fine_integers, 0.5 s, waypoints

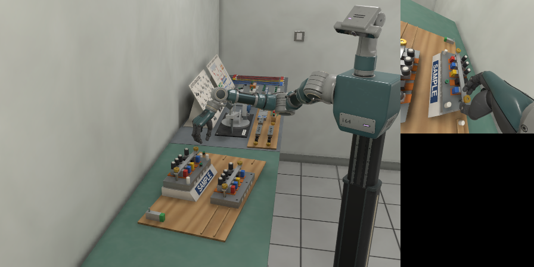R 217 -645 185, 0 1 -100, 97 -23 -1, 26, tips 15 26 124, 24 67 125, 6 68 125, -10 40 66, -22 40 59. Base. Camera 1581 572 959, -69 -62 -38, -67 74 -1
21745,-64452,18472,-24528,-19507,3,2649,1496,2620,12382,2397,6739,12521,647,6799,12502,-978,4043,6604,-2190,3969,5887,0,0,0

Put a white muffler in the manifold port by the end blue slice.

17877,-70619,17472,-24510,-19538,114,2630,1514,2656,12381,2393,6680,12517,643,6736,12499,-988,4041,6626,-2093,3873,5977,4,7,7
